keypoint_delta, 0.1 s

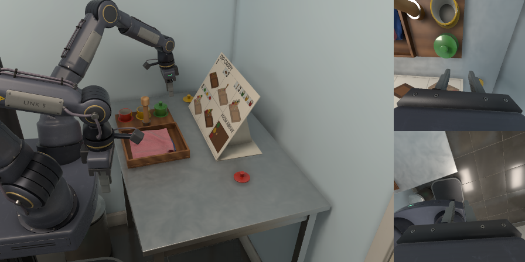R -210 629 691, 0 100 0, 9 0 -100, 22. L -104 791 1482, 9 100 2, -25 0 97, 44. Base. Camera 900, 1 56 83, 100 -2 0

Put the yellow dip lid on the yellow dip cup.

R500500501501500499501500499 L528525551525496505519496504 B500500500
